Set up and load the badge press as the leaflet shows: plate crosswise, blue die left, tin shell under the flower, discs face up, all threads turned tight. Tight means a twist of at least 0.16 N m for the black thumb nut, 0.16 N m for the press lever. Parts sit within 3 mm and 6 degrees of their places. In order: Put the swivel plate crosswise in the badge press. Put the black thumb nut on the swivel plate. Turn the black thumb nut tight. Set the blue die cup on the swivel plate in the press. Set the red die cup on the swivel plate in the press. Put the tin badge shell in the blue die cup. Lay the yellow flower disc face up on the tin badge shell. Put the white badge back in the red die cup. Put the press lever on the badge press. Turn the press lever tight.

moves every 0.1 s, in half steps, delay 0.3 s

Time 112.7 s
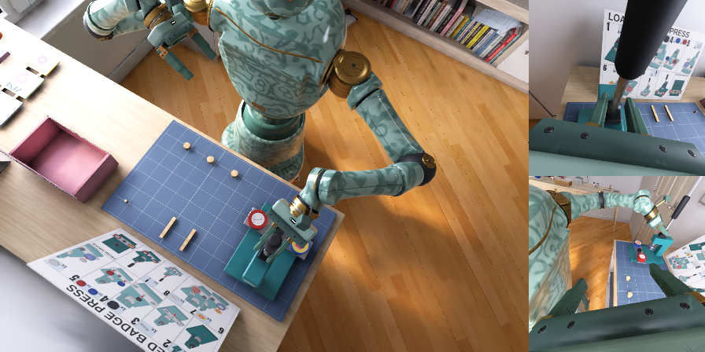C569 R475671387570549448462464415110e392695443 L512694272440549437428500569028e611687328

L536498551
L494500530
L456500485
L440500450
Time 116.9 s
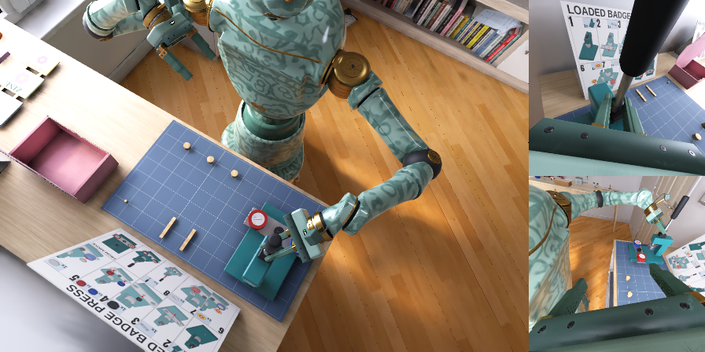C569 R474671387570549448461464415110e392695443 L515694275419549467463501593019e617687332

hold
hold
hold
L500500502
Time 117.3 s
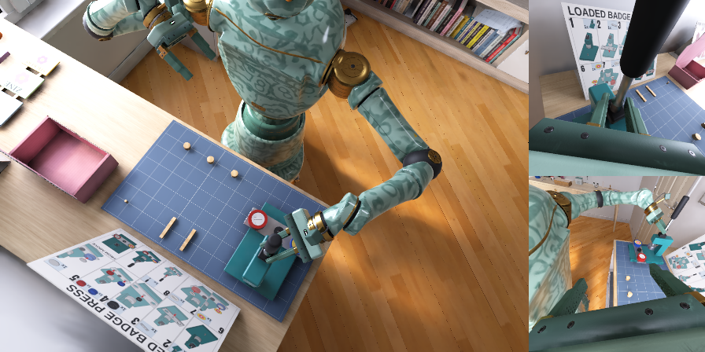C569 R474671388570549448461464415110e392695443 L515694275419549467463501593027e618687332

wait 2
L506498503
L513498506
L527496511
L540494519500500500522
L553494529500504500500
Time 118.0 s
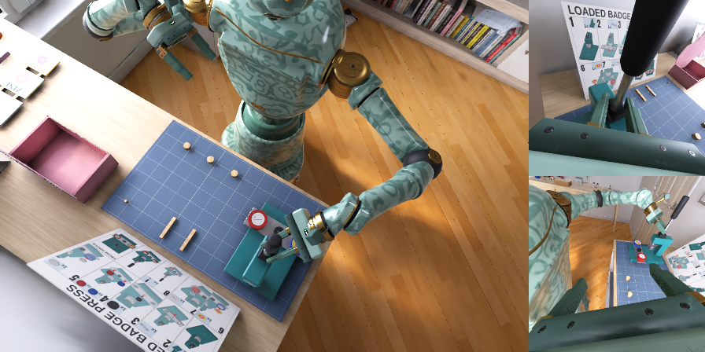C569 R474671387570549448461464415110e392696443 L516694276419549467463501593027e618687332

L562498536500508500540
L573504545500514498500
L580508554500518496511
L576510556502518496500
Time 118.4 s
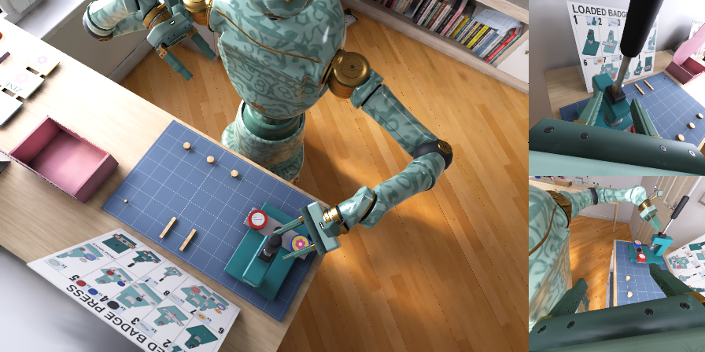C569 R474671387570549448461464415110e392696443 L525693281419549468464501593064e625685338

L567508548502516496500
L548506536500514498500
L530504522500510498500
L513502510
